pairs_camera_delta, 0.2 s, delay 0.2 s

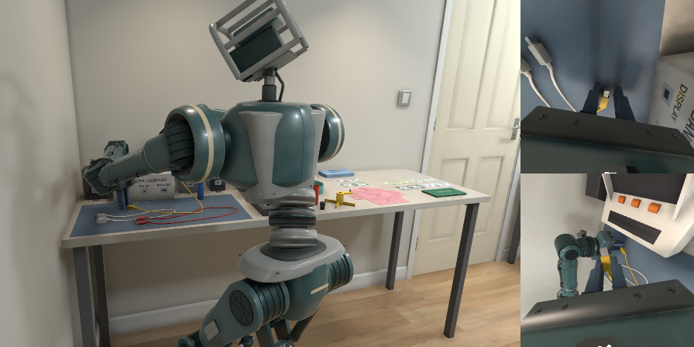R -378 -95 1339, -72 68 -18, 32 54 78, 14. L -502 116 1293, 2 97 25, 6 -25 97, 25. Base. Camera 460, 3 -97 -24

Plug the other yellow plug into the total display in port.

R: grip=-13 | L: position x=+0 y=+5 z=+1 rotation rx=-0.3 ry=-0.3 rz=+0.0 | base forward=+0 left=+0 turn_left=+0.0
